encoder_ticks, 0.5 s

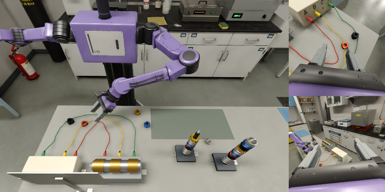R joints 142 107 74 89 -5 -90 147, 435 -500 1259, 65 76 -7, 76 -65 9, 94. L joints 89 42 72 122 39 36 33, 459 -34 909, 38 -66 -65, -87 -50 1, 54. Torso joints 731. Base. Camera 877 216 1562, -64 0 -76, -2 100 1
3662,3261,2888,3061,1994,1027,3721,94,3066,2524,2872,3435,2490,2460,2422,54,731,0,0,2048

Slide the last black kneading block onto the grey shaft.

3648,3260,2898,3061,1999,1029,3716,94,3031,2245,2866,3223,2595,2379,2344,54,731,0,0,2048
